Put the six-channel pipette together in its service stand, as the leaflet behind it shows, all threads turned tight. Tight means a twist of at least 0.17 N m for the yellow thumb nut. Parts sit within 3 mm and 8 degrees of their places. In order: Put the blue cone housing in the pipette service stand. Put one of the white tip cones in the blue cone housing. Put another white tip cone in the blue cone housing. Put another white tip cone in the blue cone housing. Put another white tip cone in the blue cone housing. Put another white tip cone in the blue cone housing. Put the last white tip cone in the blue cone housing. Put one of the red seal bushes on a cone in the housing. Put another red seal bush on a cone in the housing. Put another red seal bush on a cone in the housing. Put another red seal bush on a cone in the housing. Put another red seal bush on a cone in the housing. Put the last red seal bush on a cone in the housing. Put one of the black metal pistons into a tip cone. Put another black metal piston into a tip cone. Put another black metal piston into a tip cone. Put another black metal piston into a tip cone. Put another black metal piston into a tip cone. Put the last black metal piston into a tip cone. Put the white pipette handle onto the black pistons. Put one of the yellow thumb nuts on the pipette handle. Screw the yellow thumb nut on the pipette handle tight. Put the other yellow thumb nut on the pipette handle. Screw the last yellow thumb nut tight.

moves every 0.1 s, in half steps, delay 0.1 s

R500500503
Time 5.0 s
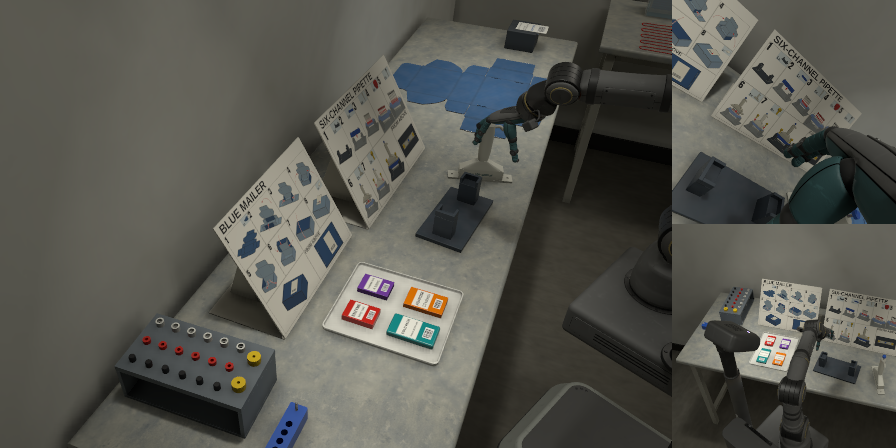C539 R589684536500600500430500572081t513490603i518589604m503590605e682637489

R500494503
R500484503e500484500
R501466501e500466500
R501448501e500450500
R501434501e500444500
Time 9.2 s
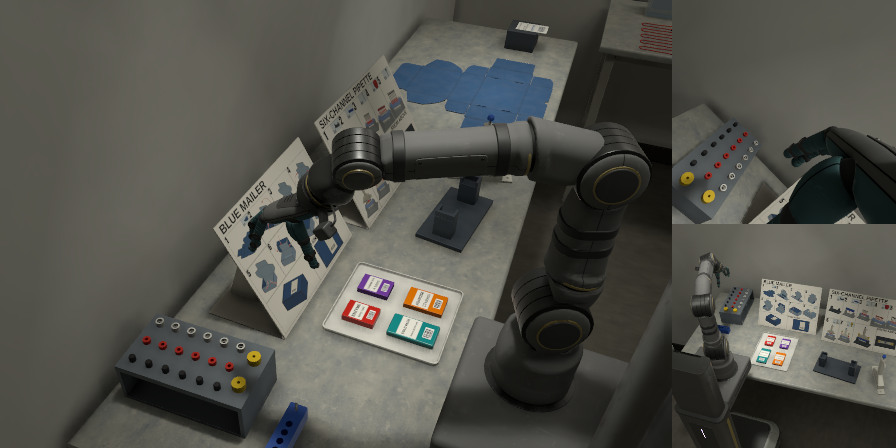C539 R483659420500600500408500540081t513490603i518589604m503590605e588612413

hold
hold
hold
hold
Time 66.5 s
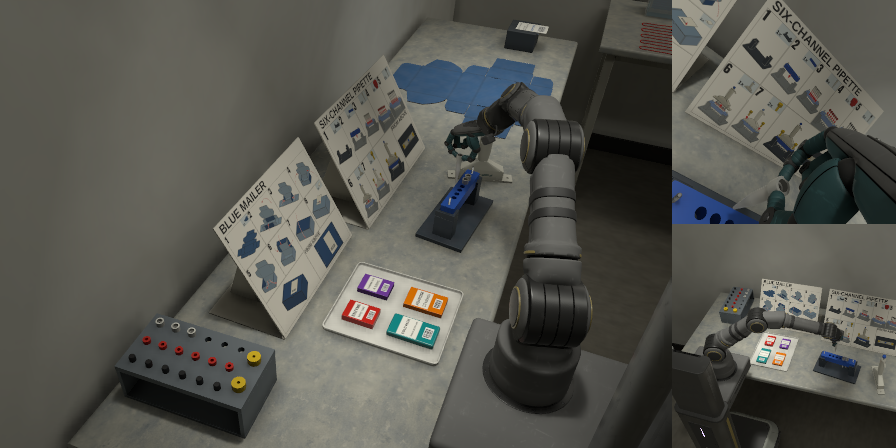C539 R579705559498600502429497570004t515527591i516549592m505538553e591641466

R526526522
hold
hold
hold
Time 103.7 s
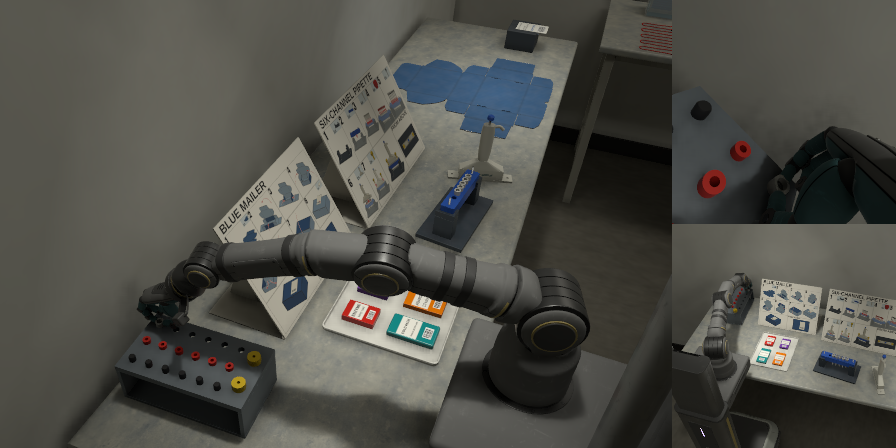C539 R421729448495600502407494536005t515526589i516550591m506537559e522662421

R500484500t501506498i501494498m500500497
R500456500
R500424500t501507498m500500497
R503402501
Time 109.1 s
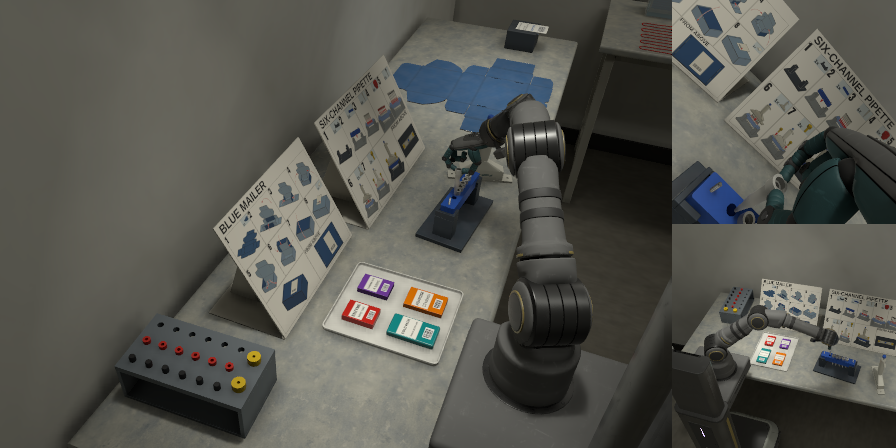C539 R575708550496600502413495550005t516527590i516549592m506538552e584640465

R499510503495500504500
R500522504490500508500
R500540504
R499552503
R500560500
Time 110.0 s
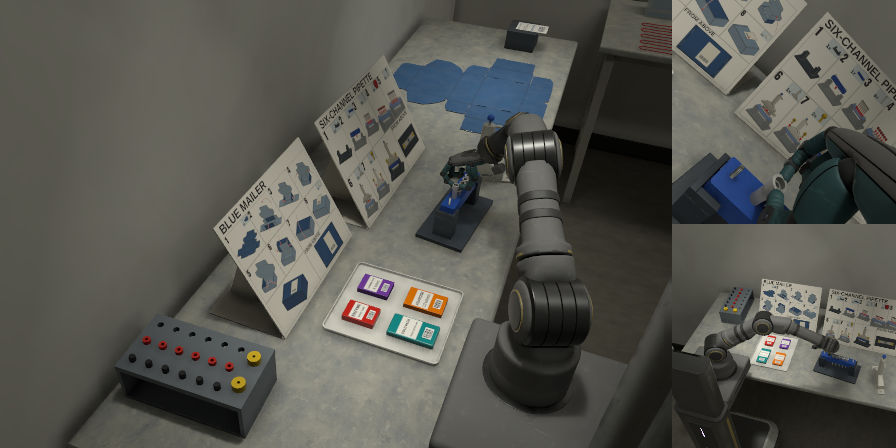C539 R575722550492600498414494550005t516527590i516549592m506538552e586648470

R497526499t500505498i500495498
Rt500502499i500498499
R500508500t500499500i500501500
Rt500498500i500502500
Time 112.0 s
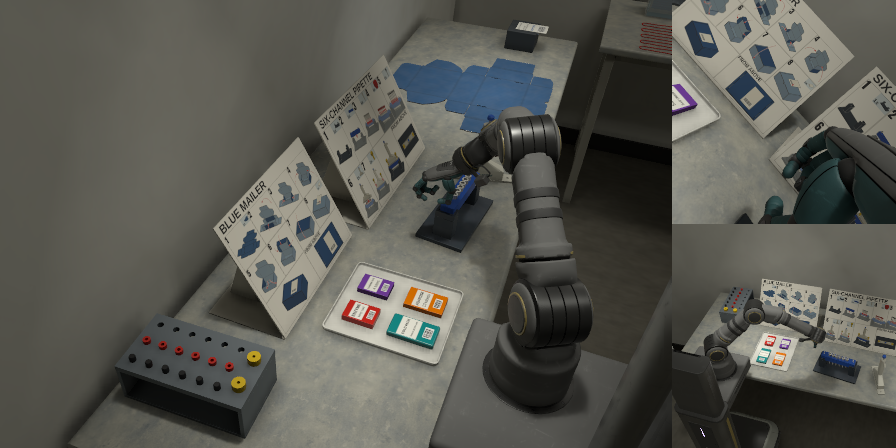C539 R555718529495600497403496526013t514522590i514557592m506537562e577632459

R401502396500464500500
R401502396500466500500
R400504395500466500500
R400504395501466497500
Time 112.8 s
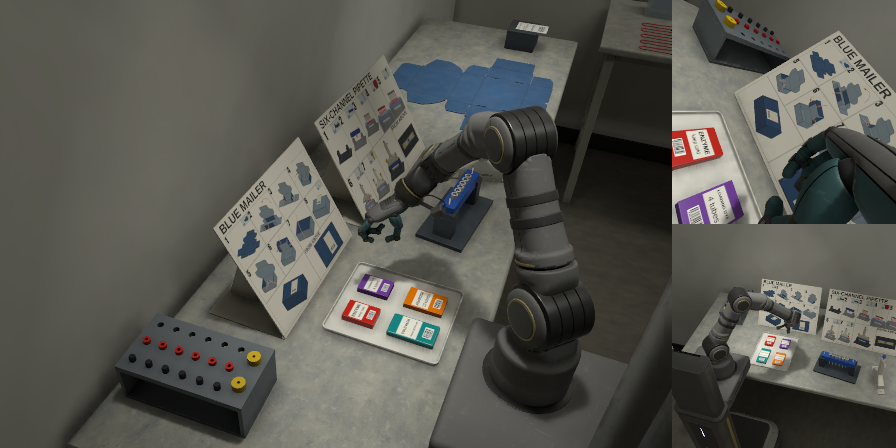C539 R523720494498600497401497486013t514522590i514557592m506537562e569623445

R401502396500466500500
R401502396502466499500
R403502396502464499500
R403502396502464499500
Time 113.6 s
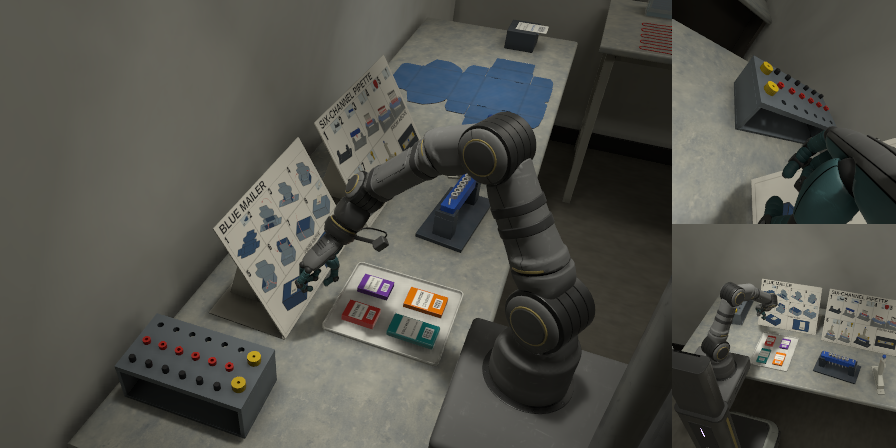C539 R493721463500600497413499451013t514522590i514557592m506537562e560624440

R403502396503466501500
R403502396503466501500
R403502398503466501500
R404504399501466502500e432540474
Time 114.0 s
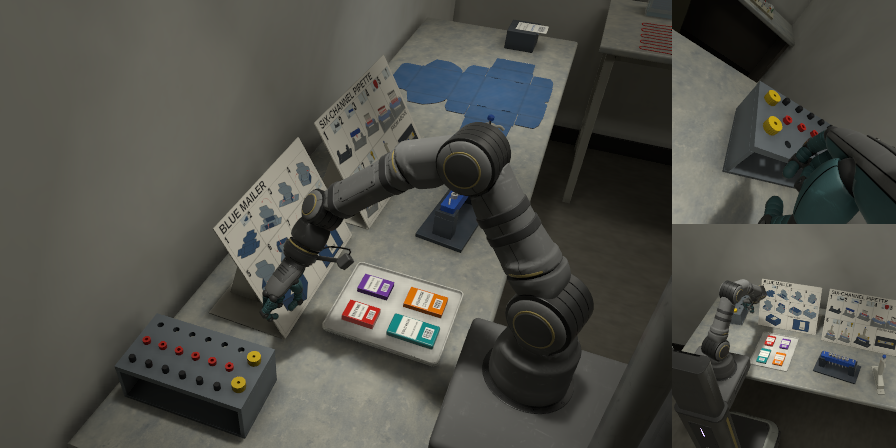C539 R476721443500600499425500434013t514522590i514557592m506537562e549629437

R409506402500468500500e432546472
R420512413501470502500
R431518426501474502500
R450520448501480502500
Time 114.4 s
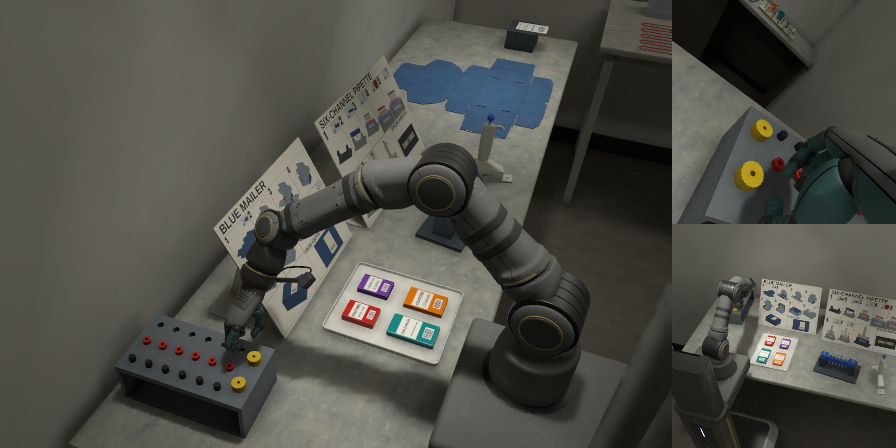C539 R461723428501600500438500421013t514522590i514557592m506537562e538636433

R472514470
hold
hold
hold
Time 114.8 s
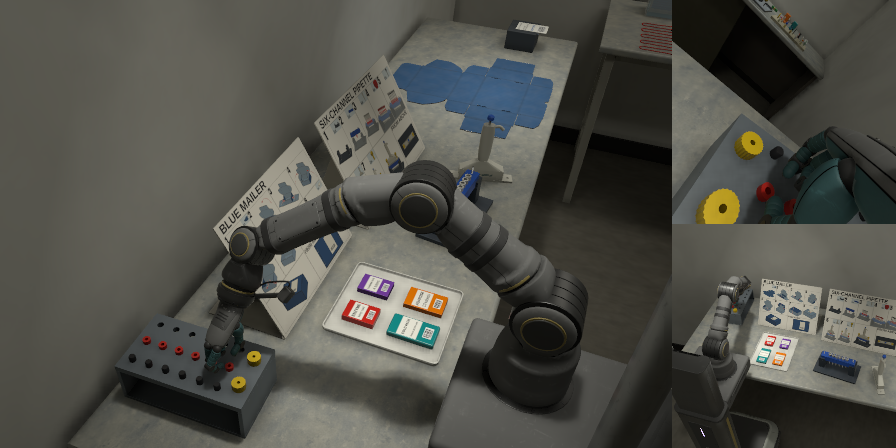C539 R456725423500600500444500417013t514522590i514557592m506537562e535640432

hold
hold
hold
R503498503
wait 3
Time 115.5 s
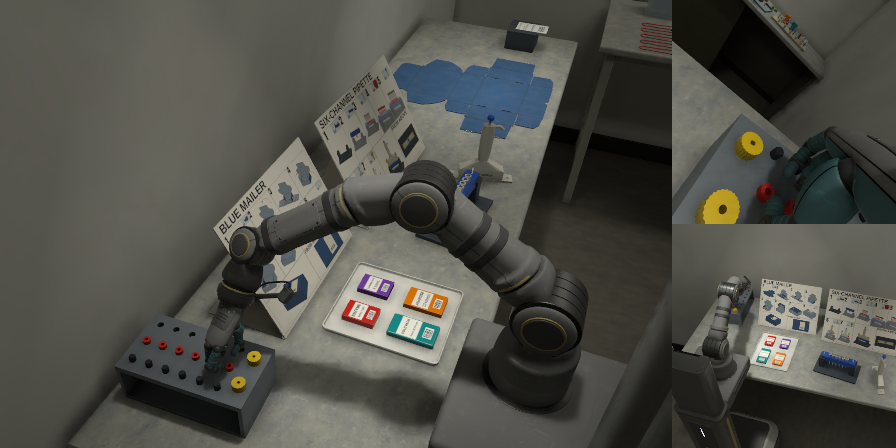C539 R457725423500600500444500417013t514522590i514557592m506537562e535640432

R501504502
R500510500
R500518500
R500524500
R503524501
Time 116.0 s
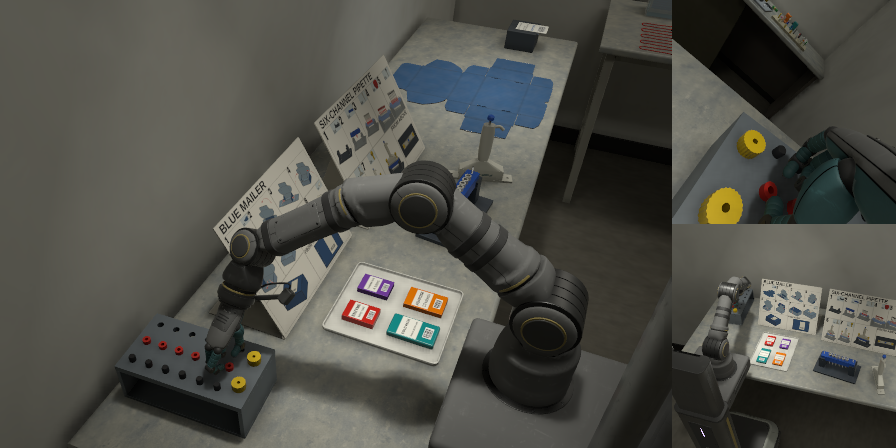C539 R457727423500600500444500417013t514522590i514557592m506537562e535641432

R503518501t500503500i500497500
R501510502t500505500i500495500
Ri500495500
Ri501495500
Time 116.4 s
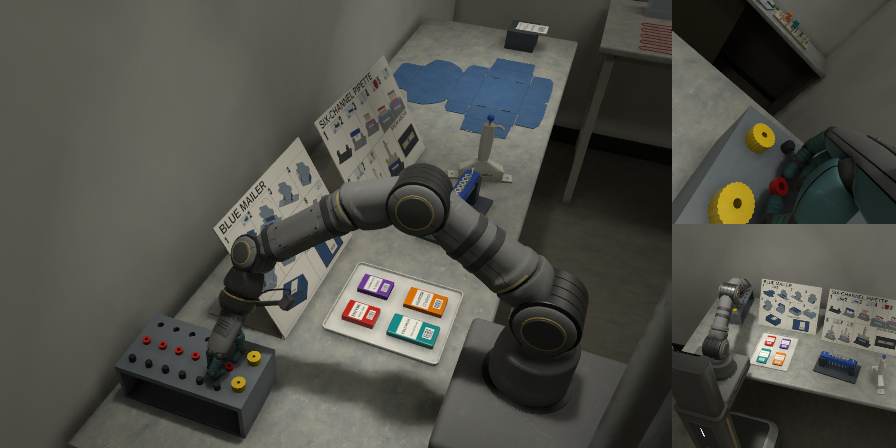C539 R457729423500600500444500417008t514525590i515553592m506537562e534642433

Ri501495500
Rt500502500i501495500
Rt500499499i500499499
Rt500503498i500497498m500500498
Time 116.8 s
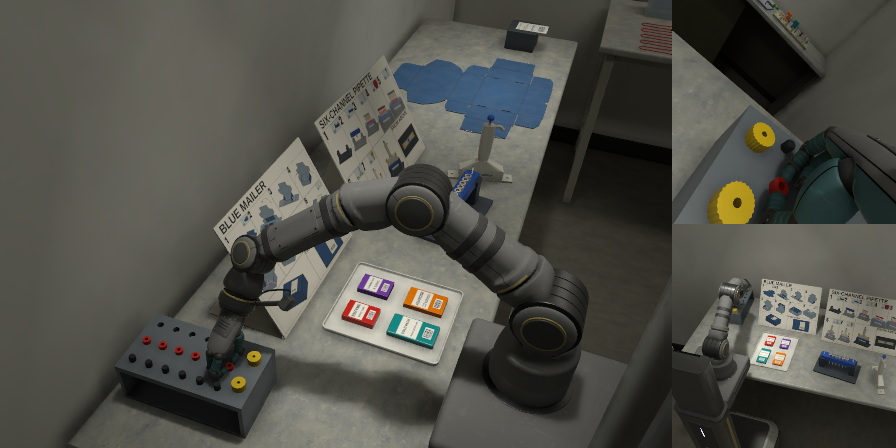C539 R457729423500600500444500417005t514526591i516549592m506537562e534642433

Rt501505497i501495497m500500497
hold
Rt501506498i501494497m500500497
R501492502500502500500i501493497
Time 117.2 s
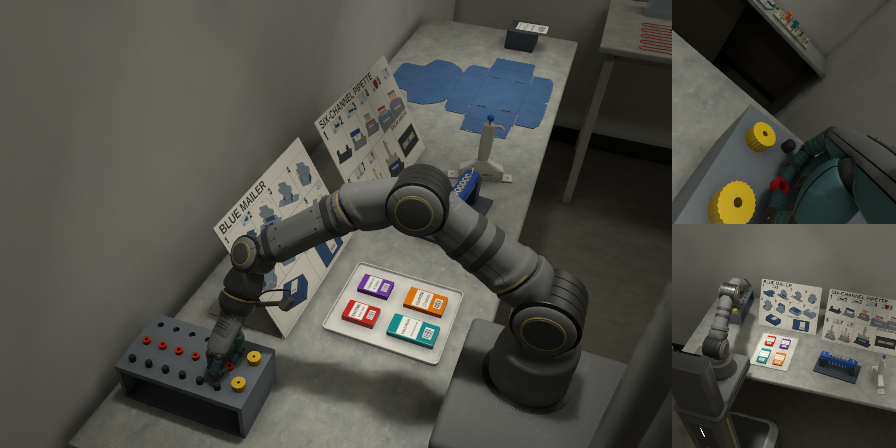C539 R457730423500600500444500417004t515527589i516549591m506537559e534642433

R503478501m500500497
R511460513500508500500
R525446531500516500500
R545444558500526500500m500500498
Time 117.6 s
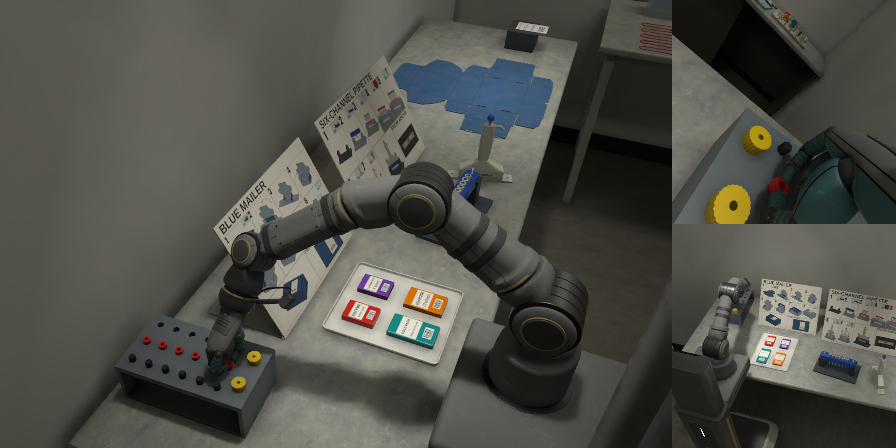C539 R457726423500600500442500419004t515527590i515549591m506537556e537638432

R565454582500534500500
R580470598498538501500
R588482608499538503500m500500498
R589492612501538502500
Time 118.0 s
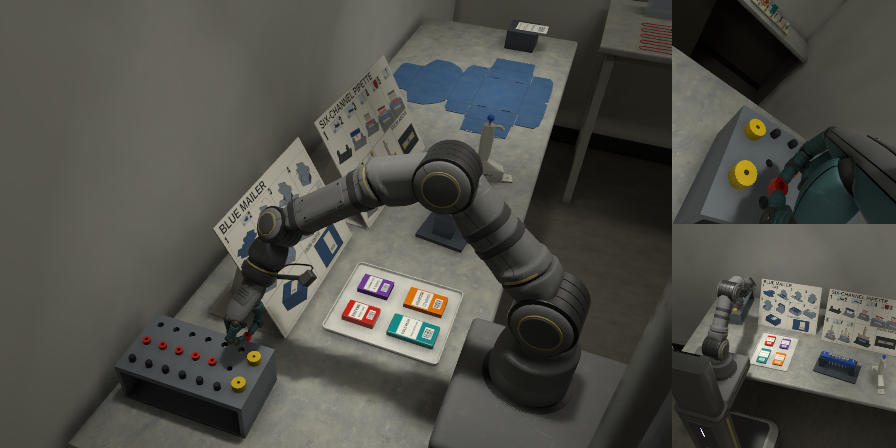C539 R467719437499600500428499431004t515527590i515549591m506537555e548629435

R590496613500540500500
R590498613500540500500
R588498614500540500500
R588498614500540500500
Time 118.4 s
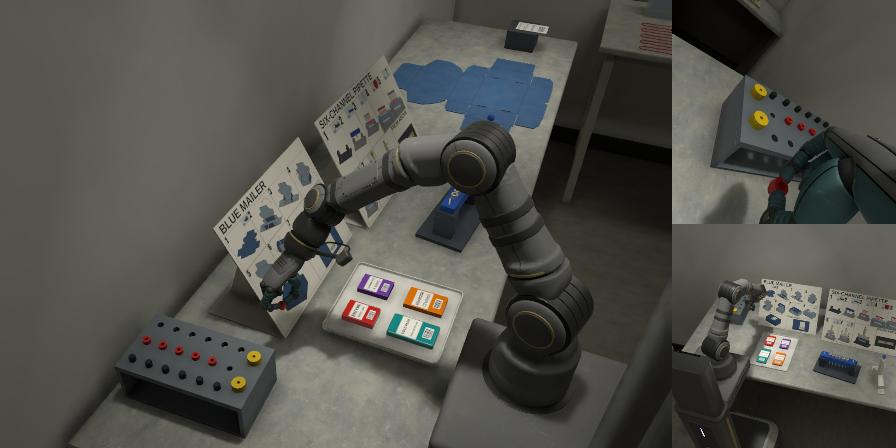C539 R482718455498600500414498448004t515527590i515549591m506537553e557624438

R588496614502540499500
R590496613502540499500e531490509
R589498612500540500500e528494511
R589498612501540502500
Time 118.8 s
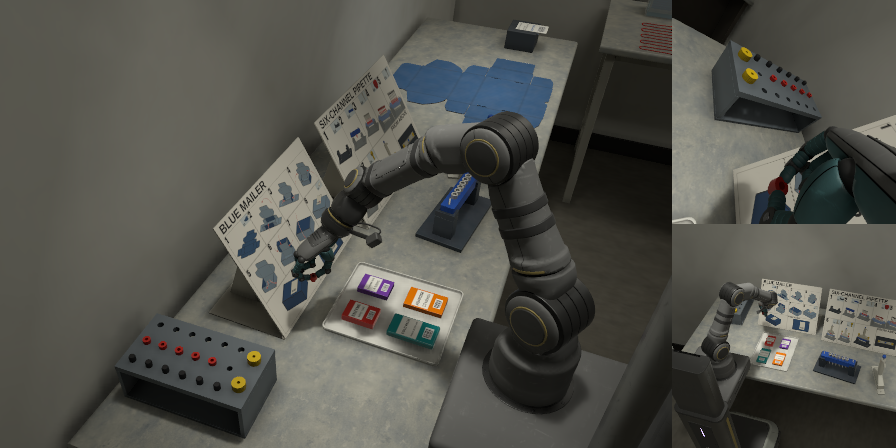C539 R496718474498600501405499469004t515527590i515549591m506537553e563623440

R590498613503540501500
R590496613503540501500
R590498613502540499500
R589498612500540500500
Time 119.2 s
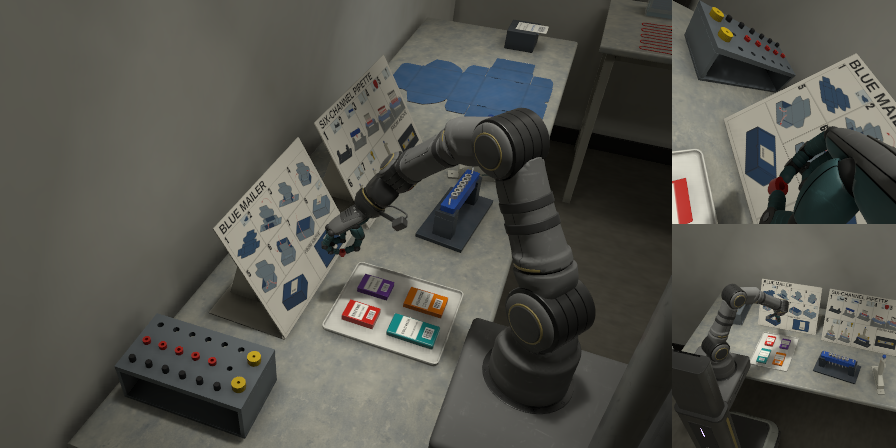C539 R510718492497600502400498491004t515527590i515549591m506537553e567623443

R591498611500540500500
R593498610502540499500
R593498610502540499500
R592498608502540499500
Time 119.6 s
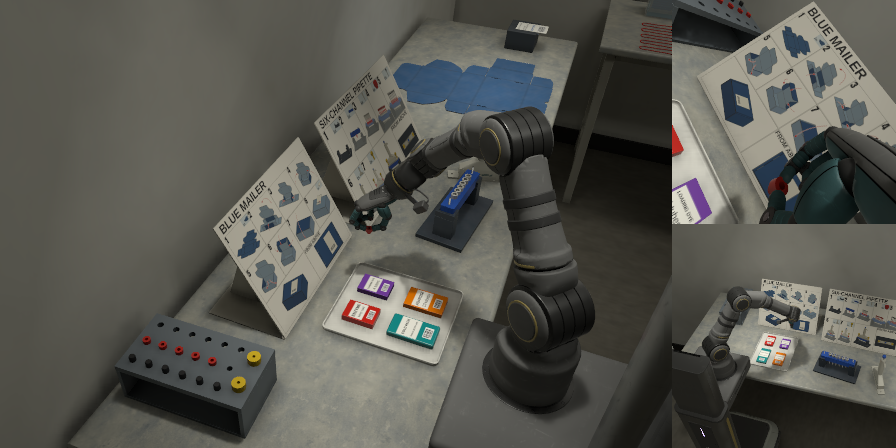C539 R525717510498600502401498513004t515527590i515549591m506537553e570625449

R592498608503540501500
R594498608503540501500
R594498608503540501500
R596498607502540499500
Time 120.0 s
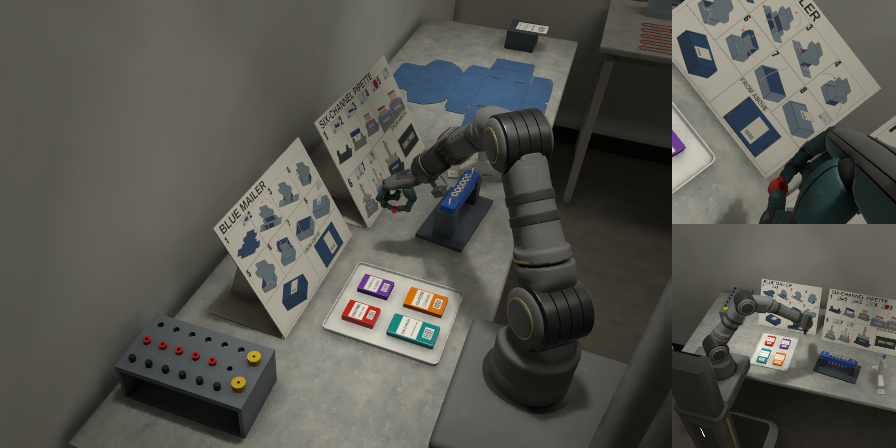C539 R540717528498600503406497535004t515527590i515549591m506537553e573630455

R597498604502540499500
R600498601502540499500
R603496598502540499500
R608496592502540499500
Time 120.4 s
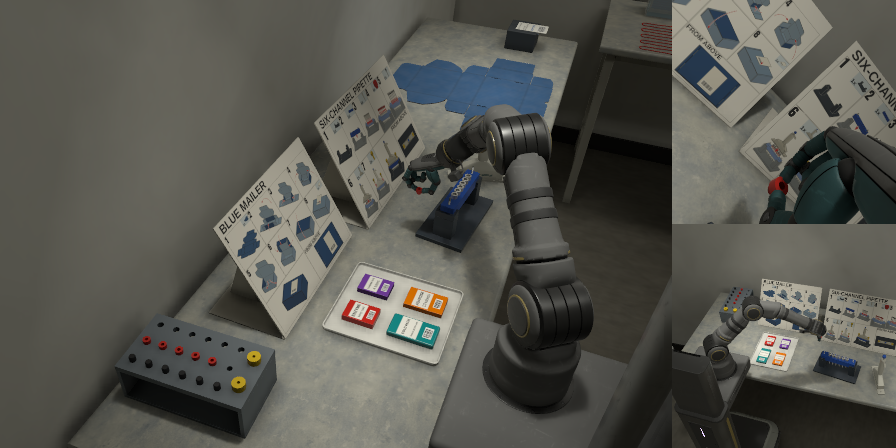C539 R554717543499600504415497553004t515527590i515549591m506537553e575635461

R611498589504540499500
R611500584504538499500
R607504579504536499500
R595510571502534499500
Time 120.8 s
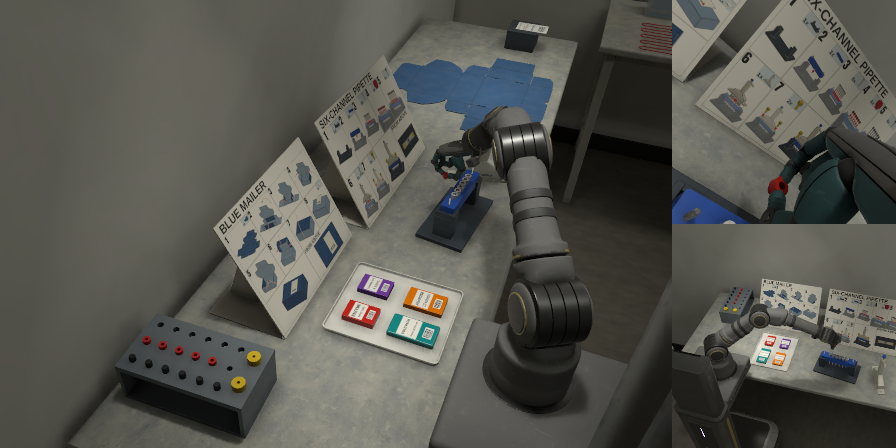C539 R574716560501600505431497572004t515527590i515549591m506537553e581645469

R578520560502530499500
R555520543502522499500
R531514525
R512506510
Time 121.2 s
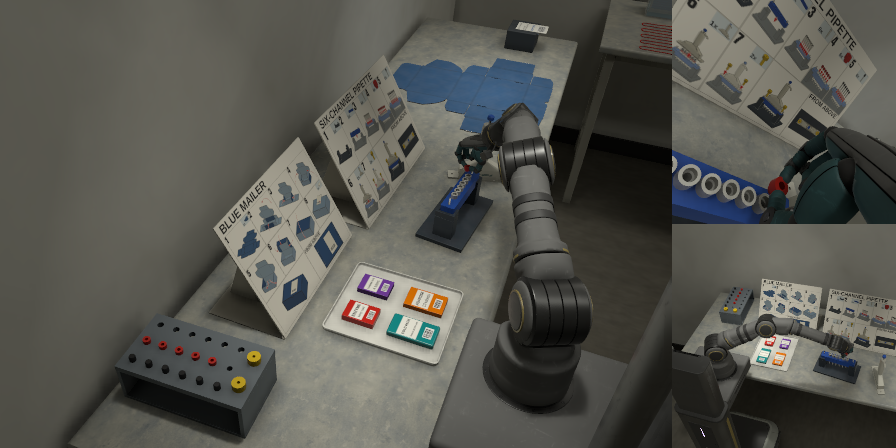C539 R586719569502600505443497582004t515527590i515549591m506537553e586654473

hold
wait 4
R497500499
R497500497
hold
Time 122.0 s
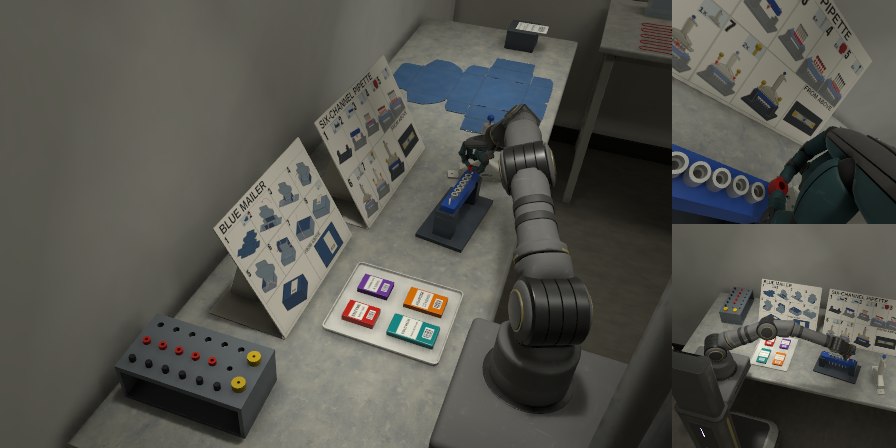C539 R587720570502600506444496583004t515527590i515549591m506537553e586655474

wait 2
R498498501
hold
R498500501501500502500
R499504498509500507500
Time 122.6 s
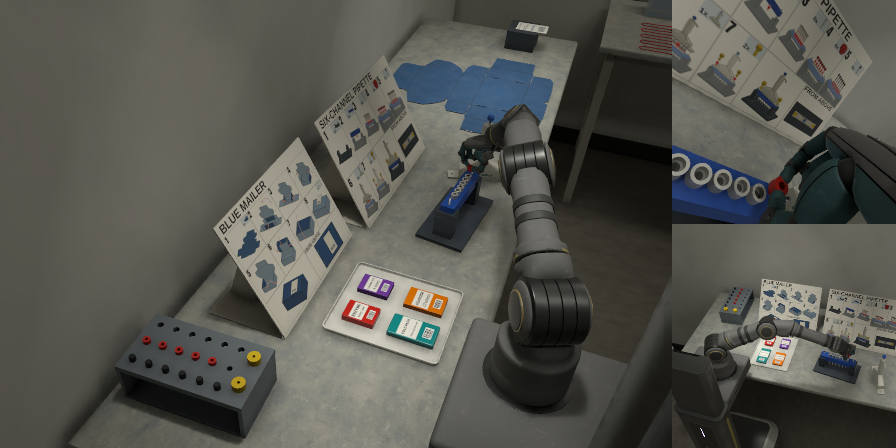C539 R587720570502600506444496583004t515527590i515549591m506537553e586655473

R499508496516500515500e510480492
R496512495522500519500
R496512495524502519500
R497512497520502514500
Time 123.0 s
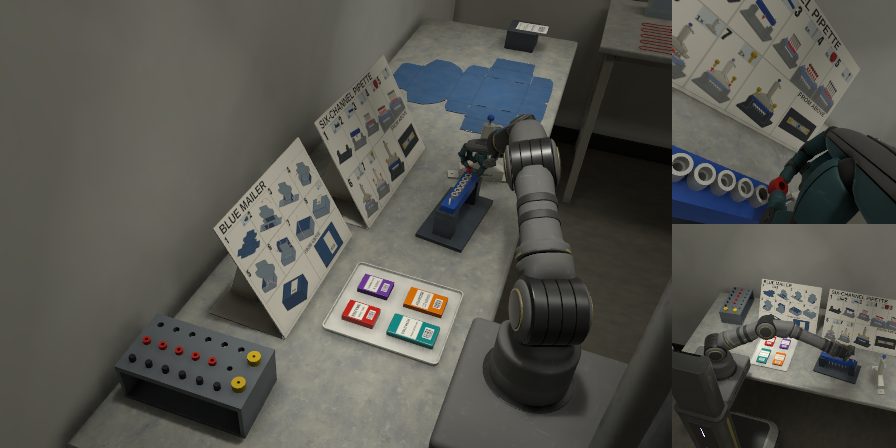C539 R586722570493598516445482581004t515527590i515549591m506537553e588651472

R497510497512500508500
R500508496
R502506495
R502504495497500497500
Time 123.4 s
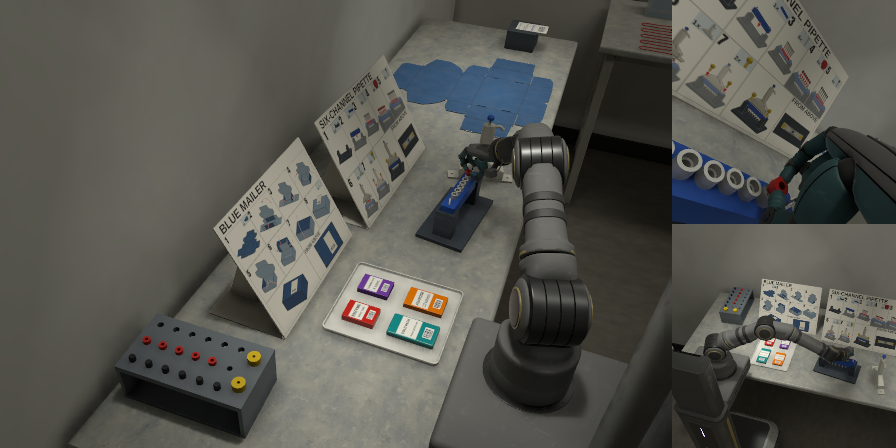C539 R586723569489597521446476580004t515527590i515549591m506537553e590650472

R499502498491500493500
R496502501483500489500
R495504504477500485500
R495504504477500485500
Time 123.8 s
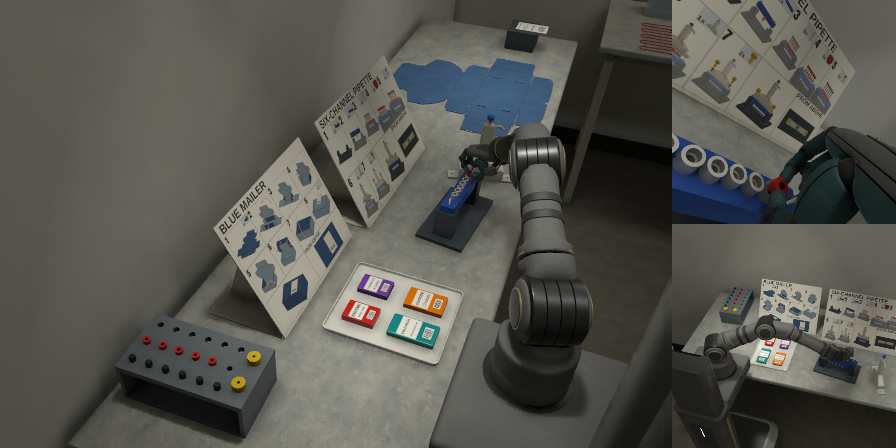C539 R586724569494599514445485582004t515527590i515549591m506537553e588652473

R497504503480500486500
hold
hold
hold
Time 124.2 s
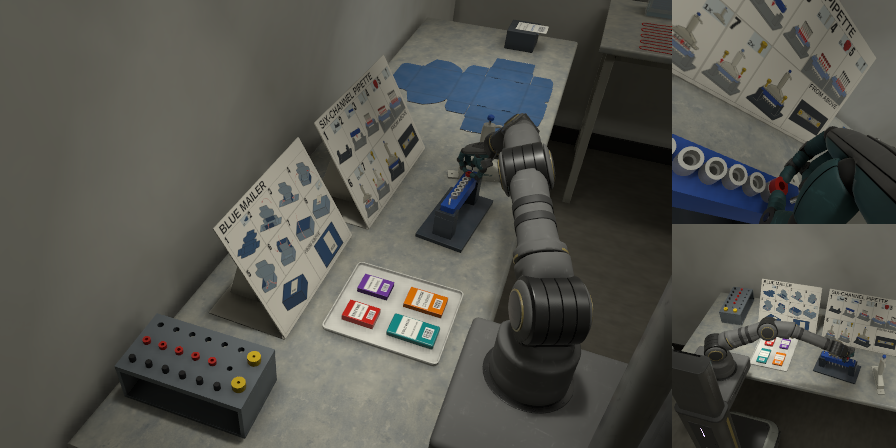C539 R586724569499600505444495583004t515527590i515549591m506537553e585656474

hold
hold
Rt501504499i500496498
Rt500501500i500499500
Rt500499500i500501500
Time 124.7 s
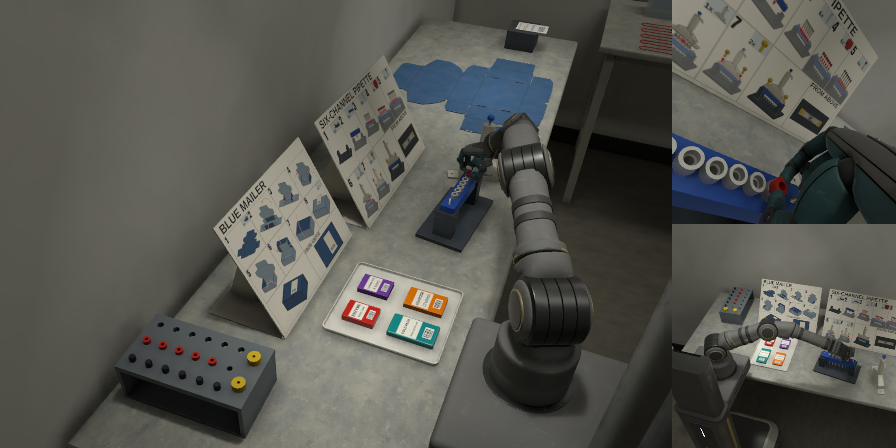C539 R586724569500600505444495583004t515527590i515549592m506537553e585656474

Rt500498500i500502500
Rt500498500i500502500
R498496501t500497500i500503499
R497484499t499495500i499506500m500500503
R494470496t499498500m500500505
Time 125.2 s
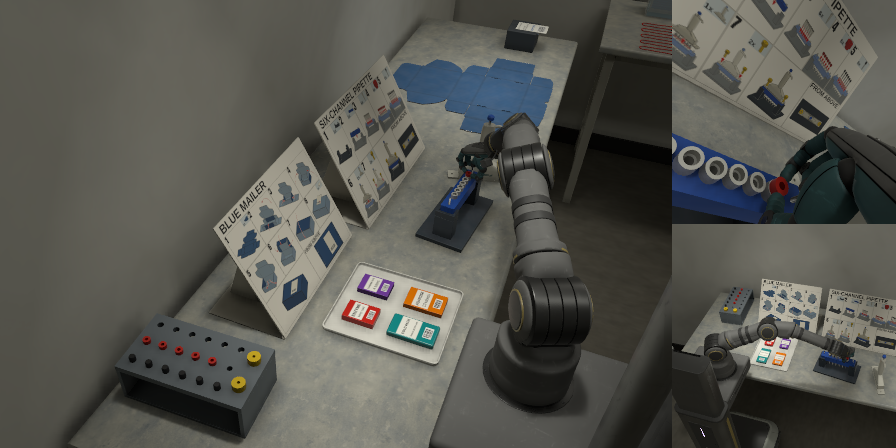C539 R586724569500600505444495583009t515523590i515552591m506537553e585656474

R481456479497500499500t500499500m500499506
R463446458497500497500m500500505
R440448431494500496500m500500504
R421456410491500493500
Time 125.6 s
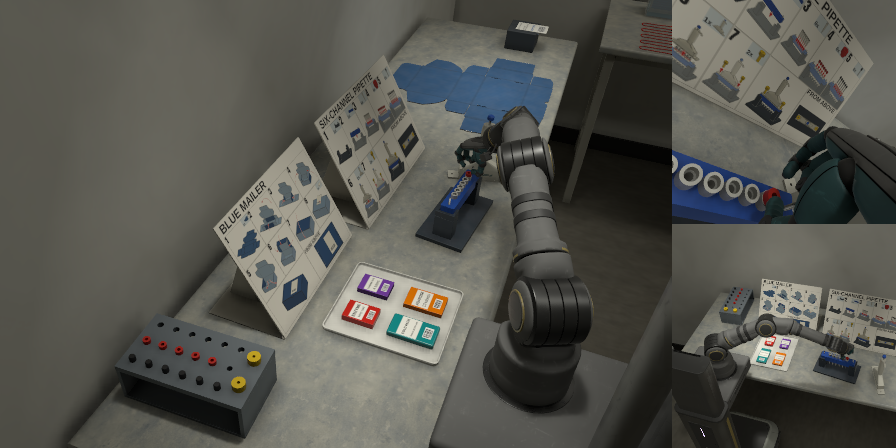C539 R583717566500600504444497583013t514522590i514557592m506536560e581646470

R410468397486500492500m500500502
R408478392484500491500
R404484389484500491500
R406486388483500489500
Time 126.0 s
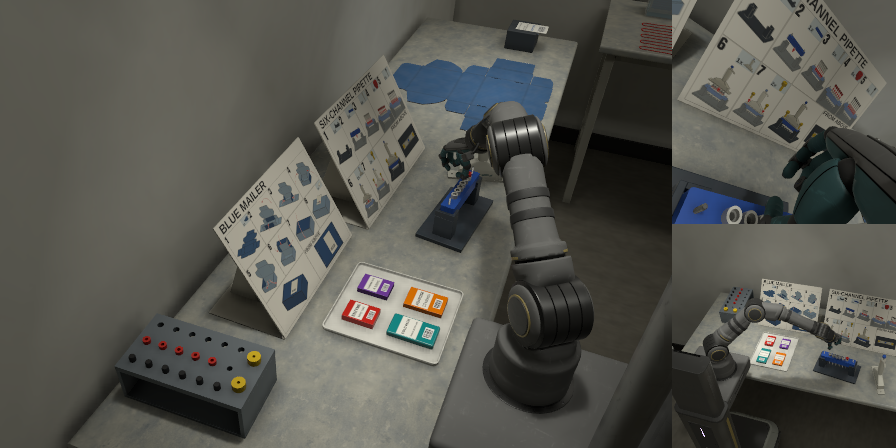C539 R569712549505600498444504583013t514522590i514557592m506537562e572632457

R404488387483500489500
R406488388481500490500
R404490389484500491500
R404490389484500491500
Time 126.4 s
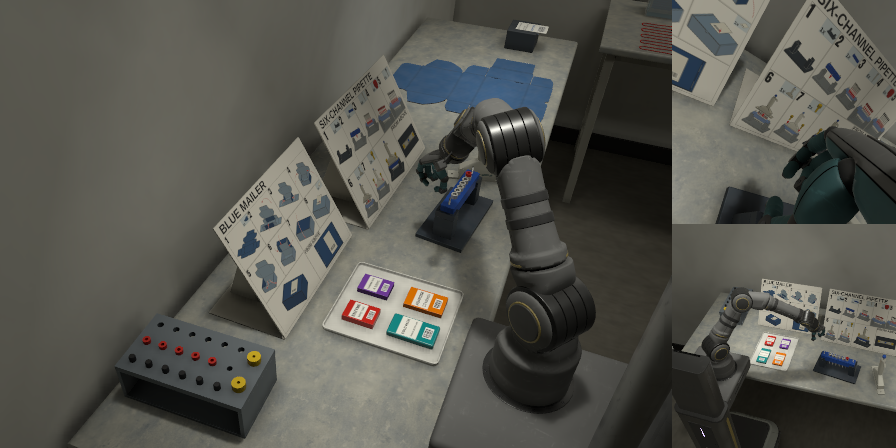C539 R554710531510599489445515582013t514522590i514557592m506537562e566624445

R404492389486500492500e474474424
R405494391486500492500
R405494391489500493500
R405496391490500495500
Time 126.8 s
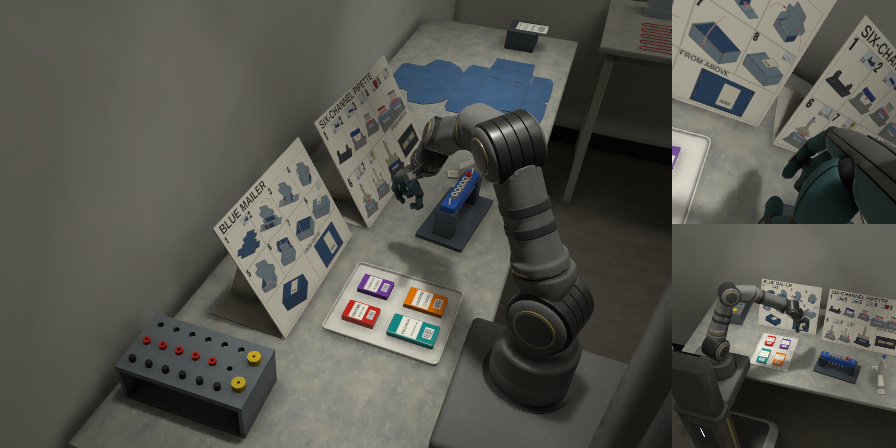C539 R539709512514597482446523581013t514522590i514557592m506537562e562620432

R402496389
R402498389495500498500
R402498389
R401500392500500500500
